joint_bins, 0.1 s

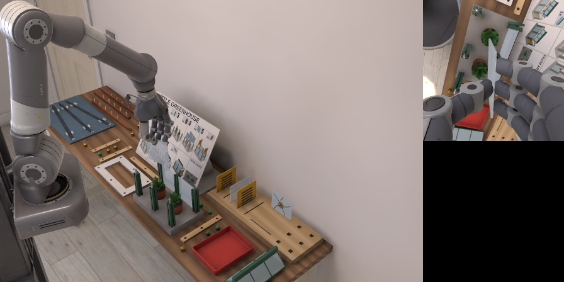R joints 15 4 40 128 -16 50 -23, 433 166 1142, 9 5 -100, 80 59 10, 0, tips 0 -12 176, 30 9 178, 0 9 178, -30 9 178. Torso joints 876. Camera 189 -1141 2026, 27 78 -57, 94 -34 -2

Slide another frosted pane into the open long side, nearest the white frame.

125 122 130 135 132 125 146 0 128 128 128 128 128 128 128 128 128 128 128 128 128
